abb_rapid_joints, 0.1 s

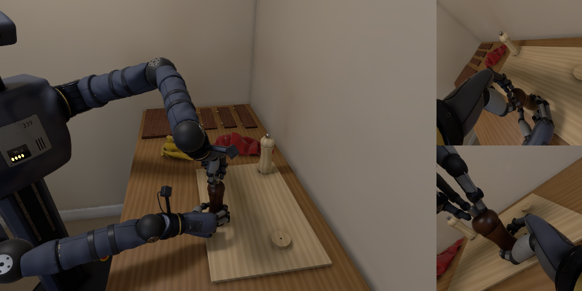R joints 50 -2 -63 60 -121 18 -120, 613 239 934, -10 93 -36, 99 11 0, 39, tips 16 17 124, 25 71 125, 7 73 125, -10 43 56, -22 42 51. L joints 109 22 -118 71 89 -105 137, 610 243 1045, 0 0 -100, 8 -100 0, 27, tips 15 -25 124, 24 -68 125, 6 -68 126, -9 -40 66, -21 -39 59. Torso joints 704. Base. Camera 929 -285 1537, -43 74 -52, 86 50 -1
T_ROB_R: MoveAbsJ [50.4,-2.1,-62.9,60.2,-121.3,17.7,-120.2], vmax, fine, tool0;
T_ROB_R: g_MoveTo 39.3;
T_ROB_R: Set_thumb [16.0,17.4,124.3];
T_ROB_R: Set_index [25.5,70.6,125.1];
T_ROB_R: Set_middle [7.3,72.8,125.5];
T_ROB_R: Set_ring [-9.7,43.1,55.8];
T_ROB_R: Set_little [-22.0,42.1,51.0];
T_ROB_L: MoveAbsJ [109.5,21.6,-118.3,71.5,89.4,-104.7,137.1], vmax, fine, tool0;
T_ROB_L: g_MoveTo 27.4;
T_ROB_L: Set_thumb [14.9,-25.5,124.1];
T_ROB_L: Set_index [23.6,-67.8,125.2];
T_ROB_L: Set_middle [6.4,-68.0,125.6];
T_ROB_L: Set_ring [-9.5,-40.3,65.7];
T_ROB_L: Set_little [-20.9,-39.4,59.3];
Set_torso [704.4];
Set_base [0.0,0.0,0.0];

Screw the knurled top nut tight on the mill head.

T_ROB_R: MoveAbsJ [50.3,-2.2,-63.7,59.2,-120.3,17.3,-121.2], vmax, fine, tool0;
T_ROB_R: g_MoveTo 24.4;
T_ROB_R: Set_thumb [12.6,56.5,111.3];
T_ROB_R: Set_index [22.1,49.9,118.2];
T_ROB_R: Set_middle [5.6,52.6,118.3];
T_ROB_R: Set_ring [-9.8,43.3,55.6];
T_ROB_R: Set_little [-21.4,41.3,50.9];
T_ROB_L: MoveAbsJ [109.3,21.4,-118.3,71.0,89.3,-104.6,136.6], vmax, fine, tool0;
T_ROB_L: g_MoveTo 25.6;
T_ROB_L: Set_thumb [14.8,-27.6,124.1];
T_ROB_L: Set_index [23.5,-65.3,125.2];
T_ROB_L: Set_middle [6.4,-65.1,125.6];
T_ROB_L: Set_ring [-9.5,-40.4,65.2];
T_ROB_L: Set_little [-21.2,-39.4,59.1];
Set_base [0.3,0.0,0.0];
